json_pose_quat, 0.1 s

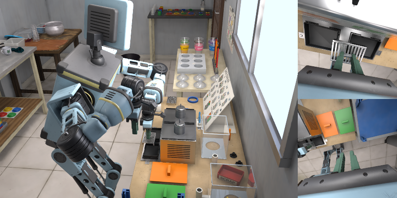R 333 -321 382, 0 0 -100, 0 -100 0, 17. L 332 39 81, -1 0 -100, 1 -100 0, 23. Base. Camera 545 -1314 1109, -13 86 -50, 99 13 -3
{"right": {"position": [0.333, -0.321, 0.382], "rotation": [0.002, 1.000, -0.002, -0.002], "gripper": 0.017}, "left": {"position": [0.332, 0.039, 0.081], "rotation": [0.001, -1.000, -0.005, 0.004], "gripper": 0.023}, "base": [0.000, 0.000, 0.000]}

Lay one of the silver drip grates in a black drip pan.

{"right": {"position": [0.333, -0.321, 0.383], "rotation": [0.002, 1.000, -0.002, -0.001]}, "left": {"position": [0.345, -0.004, 0.078], "rotation": [-0.003, -1.000, 0.000, 0.000], "gripper": 0.000}}
